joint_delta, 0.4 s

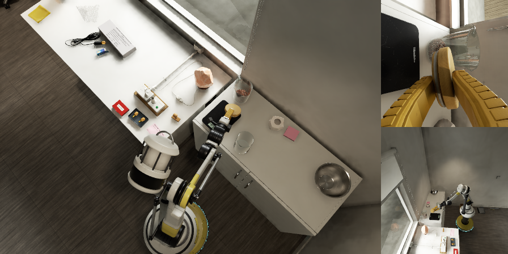R joints -64 28 134 -1 31 91, 363 673 163, 39 76 -52, 23 46 86, 22. Torso joints 10. Camera 203 49 1649, -5 34 -94, 100 2 -5

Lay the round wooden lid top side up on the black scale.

R449578616401476611481
